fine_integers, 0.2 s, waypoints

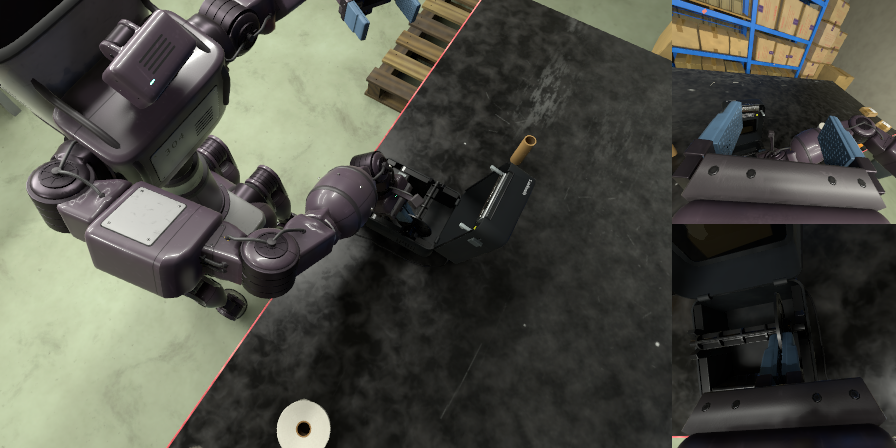R 629 182 111, 63 3 -77, 3 -100 -1, 2. L 463 292 543, 89 -46 -7, -45 -89 12, 94. Camera 721 -281 1140, -20 32 -93, 84 54 0
62905,18226,11070,-29343,-432,-10520,235,46285,29152,54287,20111,-3622,18207,9400

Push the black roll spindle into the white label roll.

62908,18214,15070,-29206,-477,-10640,47,46230,29117,54325,20111,-3627,18213,9400
